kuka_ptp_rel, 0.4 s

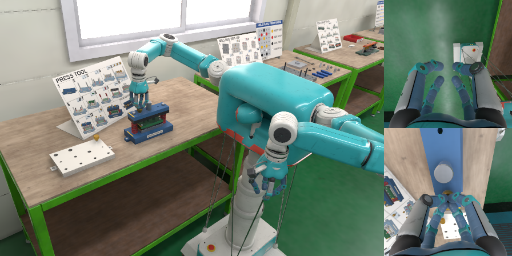R joints 60 96 -50 114 103 -90 -4, 381 -430 163, 1 1 -100, 77 64 1, 5, tips 0 -9 123, 9 0 123, 0 9 123, -9 0 123. L joints 88 78 -65 116 -74 95 11, 401 290 213, 2 0 -100, 67 -74 1, 26, tips 0 20 123, 19 0 123, 0 -19 123, -19 0 123. Torso joints 429. Base. Camera 997 606 801, -57 -63 -53, -76 64 7

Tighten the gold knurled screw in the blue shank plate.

R: PTP_REL {A1 2.36, A2 0.50, A3 -3.21, A4 0.24, A5 0.18, A6 1.02, A7 51.59}
R: GRIP(8.4)
R: SET_index({index_x 1.2, index_y 0.0, index_z 0.3})
R: SET_middle({middle_x 0.0, middle_y 1.0, middle_z -0.1})
R: SET_ring({ring_x -1.2, ring_y 0.0, ring_z 0.2})
L: PTP_REL {A1 -0.15, A2 -0.04, A3 -0.08, A4 0.06, A5 -0.14, A6 -0.15, A7 0.02}
SET_torso({t1 1.3})
